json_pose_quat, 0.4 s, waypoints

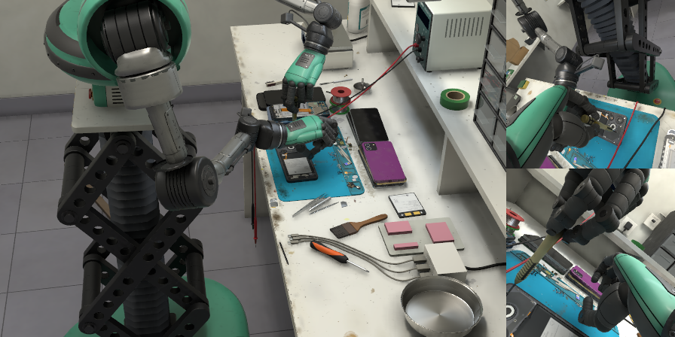R 427 52 814, 60 12 -79, 77 16 62, 15, tips 17 26 106, 17 68 108, 7 44 74, -10 40 66, -21 39 59. L 365 139 882, -2 1 -100, 66 75 -1, 4, tips 16 -38 124, 24 -56 125, 6 -58 125, -10 -43 56, -22 -41 51. Base. Camera 75 -1509 1888, 9 81 -58, 99 -12 -1
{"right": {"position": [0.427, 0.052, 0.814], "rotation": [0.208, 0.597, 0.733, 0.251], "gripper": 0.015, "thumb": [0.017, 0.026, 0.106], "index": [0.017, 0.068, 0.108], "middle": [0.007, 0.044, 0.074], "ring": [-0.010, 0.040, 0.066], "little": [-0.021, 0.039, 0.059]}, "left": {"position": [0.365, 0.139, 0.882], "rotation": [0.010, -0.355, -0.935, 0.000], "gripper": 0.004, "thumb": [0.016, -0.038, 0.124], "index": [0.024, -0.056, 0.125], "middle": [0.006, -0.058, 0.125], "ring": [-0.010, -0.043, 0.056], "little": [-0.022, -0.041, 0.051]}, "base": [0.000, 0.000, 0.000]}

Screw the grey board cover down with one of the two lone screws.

{"right": {"thumb": [0.017, 0.025, 0.107]}, "left": {"position": [0.365, 0.137, 0.881], "rotation": [0.012, -0.694, -0.720, -0.006], "gripper": 0.000, "thumb": [0.017, -0.048, 0.121], "index": [0.023, -0.050, 0.123], "middle": [0.006, -0.052, 0.122]}}
